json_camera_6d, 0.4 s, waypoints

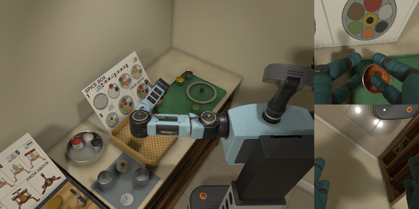R 737 -62 1270, 0 67 74, -100 1 0, 112, tips 19 -66 131, 19 66 131, -19 66 131, -19 -66 131. L -29 -45 1489, -23 21 95, 69 -66 31, 14, tips 19 15 131, 19 -15 131, -19 -14 131, -19 14 131. Base. Camera 1986, 0 -67 -74
{"right": {"position": [0.737, -0.062, 1.270], "rotation": [0.010, 0.743, -0.669, -1.000, 0.010, -0.004], "gripper": 0.112, "thumb": [0.019, -0.066, 0.131], "index": [0.019, 0.066, 0.131], "middle": [-0.019, 0.066, 0.131], "ring": [-0.019, -0.066, 0.131]}, "left": {"position": [-0.029, -0.045, 1.489], "rotation": [-0.690, -0.724, -0.006, 0.686, -0.656, 0.314], "gripper": 0.014, "thumb": [0.019, 0.015, 0.131], "index": [0.019, -0.015, 0.131], "middle": [-0.019, -0.014, 0.131], "ring": [-0.019, 0.014, 0.131]}, "base": [0.000, 0.000, 0.000]}

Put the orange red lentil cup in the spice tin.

{"right": {"position": [0.737, -0.062, 1.270], "rotation": [0.010, 0.744, -0.668, -1.000, 0.009, -0.004], "gripper": 0.112, "thumb": [0.019, -0.066, 0.131], "index": [0.019, 0.066, 0.131], "middle": [-0.019, 0.066, 0.131], "ring": [-0.019, -0.066, 0.131]}, "left": {"position": [-0.029, -0.042, 1.492], "rotation": [-0.690, -0.724, -0.007, 0.687, -0.657, 0.309], "gripper": 0.014, "thumb": [0.019, 0.015, 0.131], "index": [0.019, -0.015, 0.131], "middle": [-0.019, -0.014, 0.131], "ring": [-0.019, 0.014, 0.131]}, "base": [0.000, 0.000, 0.000]}
